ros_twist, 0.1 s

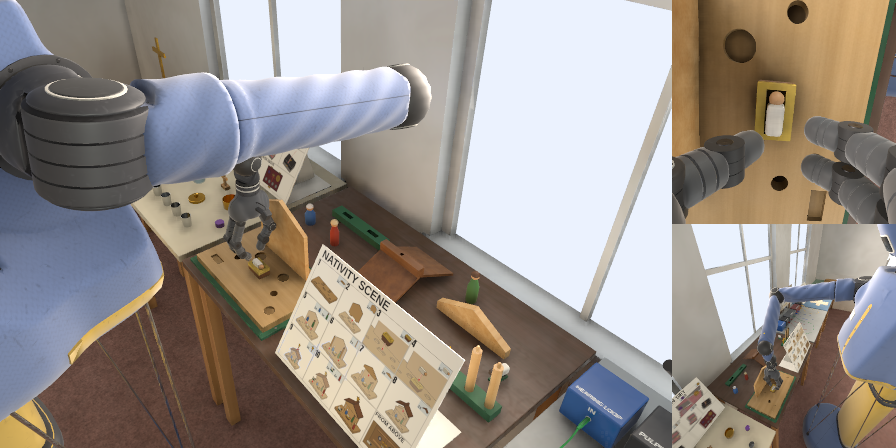R 569 78 111, -5 0 -100, -98 21 5, 28, tips 0 -26 177, 15 24 178, -15 24 178. Base. Camera -199 -813 1048, 63 49 -60, 61 -79 -1

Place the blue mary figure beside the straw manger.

twist: {linear: {x: -0.030, y: 0.120, z: 0.147}, angular: {x: 0.00, y: 0.00, z: 0.00}}
gripper: {position: 0.028}
thumb: {thumb_x: 0.000, thumb_y: 0.000, thumb_z: 0.000}
index: {index_x: 0.000, index_y: 0.000, index_z: 0.000}
middle: {middle_x: 0.000, middle_y: 0.000, middle_z: 0.000}
cmd_vel: {linear: {x: 0.000, y: 0.000}, angular: {z: 0.00}}
